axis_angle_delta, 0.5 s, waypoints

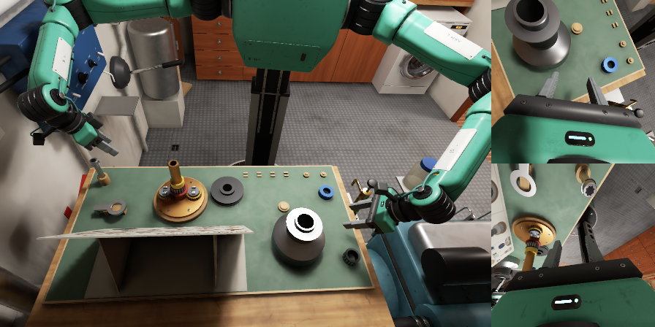R 457 -484 1096, -28 31 -91, -74 -67 0, 48. L 571 234 1023, -25 -54 -80, -92 40 1, 58. Base. Camera 980 -78 1685, -65 0 -76, -7 100 6

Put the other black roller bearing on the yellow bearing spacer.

right position: 0.1 0.0 -0.1; rotation: -0.68 0.73 0.08 0.2
left position: 8.4 2.8 -5.2; rotation: -0.87 0.30 0.38 3.7
base: 0.0 0.0 0.0
